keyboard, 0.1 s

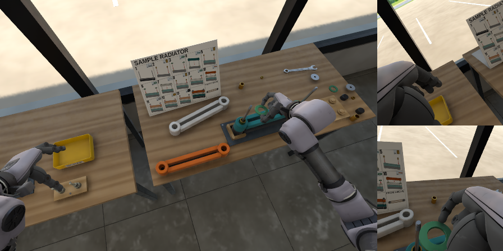R 281 605 353, -39 92 9, 35 6 94, 26, tips 16 18 109, 23 75 110, 5 45 63, -12 43 55, -28 40 51. L -382 538 123, 19 98 6, 30 0 -95, 96, tips 15 12 123, 26 -105 124, 5 -106 125, -16 -106 122, -40 -102 103. Base. Head -17 64. Camera 874, 0 90 44, 100 0 0

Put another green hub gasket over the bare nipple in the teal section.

R> a7 f2 w8 x15
